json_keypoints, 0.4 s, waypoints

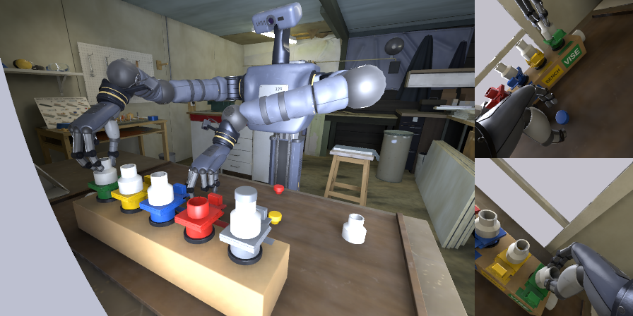R 735 -146 168, 2 3 -100, 99 17 3, 19, tips 16 27 124, 24 61 125, 5 61 124, -10 43 56, -22 42 51. L 561 -4 57, 0 0 -100, -98 18 0, 55, tips 15 -12 124, 23 -82 126, 6 -81 125, -10 -40 66, -22 -39 59. Base. Camera 972 344 321, -82 -49 -29, -51 86 0
{"right": {"points": [732.2, -150.0, 287.5, 715.6, -149.7, 167.1, 754.4, -143.1, 168.2], "thumb": [15.8, 26.6, 124.2], "index": [23.9, 60.5, 124.8], "middle": [5.3, 61.4, 124.1], "ring": [-9.8, 42.6, 55.8], "little": [-21.8, 41.5, 51.0]}, "left": {"points": [560.5, -3.9, 177.3, 524.1, 2.8, 57.2, 597.6, -10.7, 57.5], "thumb": [14.9, -11.7, 124.3], "index": [23.3, -81.8, 125.8], "middle": [6.1, -81.1, 125.4], "ring": [-9.7, -40.3, 65.6], "little": [-21.5, -38.7, 59.1]}, "base": [0.0, 0.0, 0.000]}

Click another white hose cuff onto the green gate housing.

{"right": {"points": [732.5, -149.8, 286.2, 722.9, -148.6, 165.9, 747.1, -144.4, 166.6], "thumb": [19.0, 57.5, 112.6], "index": [21.3, 45.3, 119.2], "middle": [5.2, 48.8, 119.0], "ring": [-10.2, 42.3, 56.1], "little": [-21.1, 40.7, 51.7]}, "left": {"points": [560.8, -3.9, 175.0, 525.1, 2.7, 54.9, 597.1, -10.5, 55.1], "thumb": [14.9, -13.7, 124.4], "index": [23.3, -79.7, 125.8], "middle": [6.1, -79.1, 125.4], "ring": [-9.7, -40.3, 65.4], "little": [-21.0, -38.5, 58.2]}, "base": [0.0, 0.0, -0.001]}
